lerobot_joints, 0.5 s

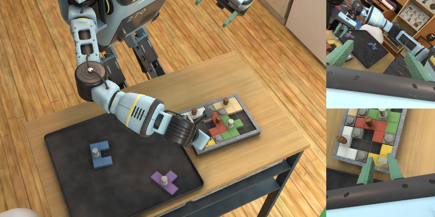R joints 115 38 -91 58 -55 77 -79, 640 -232 904, -4 59 -80, 100 6 0, 28. L joints 66 31 -18 135 -91 58 12, 404 46 1125, 18 -98 -7, -91 -19 36, 110. Torso joints 381. Base. Camera 1064 -821 1984, -44 42 -79, 69 72 0
{"right_j1.pos": 115.4, "right_j2.pos": 37.9, "right_j3.pos": -91.1, "right_j4.pos": 57.8, "right_j5.pos": -54.7, "right_j6.pos": 77.0, "right_j7.pos": -78.9, "right_grip.pos": 26, "left_j1.pos": 66.4, "left_j2.pos": 31.2, "left_j3.pos": -18.3, "left_j4.pos": 135.3, "left_j5.pos": -90.9, "left_j6.pos": 57.9, "left_j7.pos": 12.4, "left_grip.pos": 100, "t1.pos": 380.7, "forward.pos": 0.0, "left.pos": 0.0, "turn_left.pos": 0.0}

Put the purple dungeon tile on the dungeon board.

{"right_j1.pos": 117.9, "right_j2.pos": 48.5, "right_j3.pos": -93.4, "right_j4.pos": 66.8, "right_j5.pos": -56.0, "right_j6.pos": 67.3, "right_j7.pos": -64.5, "right_grip.pos": 35, "left_j1.pos": 66.6, "left_j2.pos": 31.2, "left_j3.pos": -18.3, "left_j4.pos": 135.3, "left_j5.pos": -90.9, "left_j6.pos": 57.9, "left_j7.pos": 12.5, "left_grip.pos": 100, "t1.pos": 380.0, "forward.pos": 0.0, "left.pos": 0.0, "turn_left.pos": 0.0}
